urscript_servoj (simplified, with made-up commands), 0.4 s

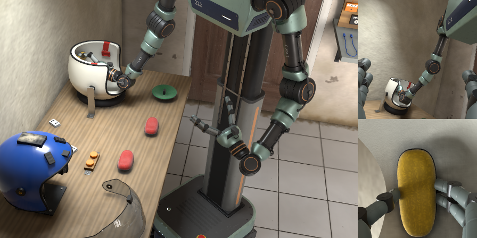R joints -5 16 33 -111 -75 -17, 300 -610 183, 44 -88 18, 10 -14 -98, 45, tips 0 -31 145, 12 30 146, -12 31 146. L joints -17 16 73 130 -111 -13, 253 155 345, -3 -88 47, -97 14 21, 126, tips 0 75 145, 12 -74 147, -12 -74 147. Torso joints 945. Base. Camera 1266 989 1321, -56 -55 -62, -73 68 7
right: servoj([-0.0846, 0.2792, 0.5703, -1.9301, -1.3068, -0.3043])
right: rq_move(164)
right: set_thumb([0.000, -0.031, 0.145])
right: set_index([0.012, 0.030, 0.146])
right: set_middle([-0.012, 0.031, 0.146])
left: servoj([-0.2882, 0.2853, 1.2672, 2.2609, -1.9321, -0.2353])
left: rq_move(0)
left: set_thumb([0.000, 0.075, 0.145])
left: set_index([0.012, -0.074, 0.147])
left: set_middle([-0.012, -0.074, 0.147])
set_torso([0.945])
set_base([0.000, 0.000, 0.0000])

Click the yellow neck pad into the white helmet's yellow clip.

right: servoj([-0.0734, 0.2728, 0.5434, -1.9429, -1.3225, -0.2928])
right: rq_move(163)
right: set_thumb([0.000, -0.032, 0.145])
right: set_index([0.012, 0.031, 0.146])
right: set_middle([-0.012, 0.033, 0.146])
set_base([0.000, 0.000, -0.0002])
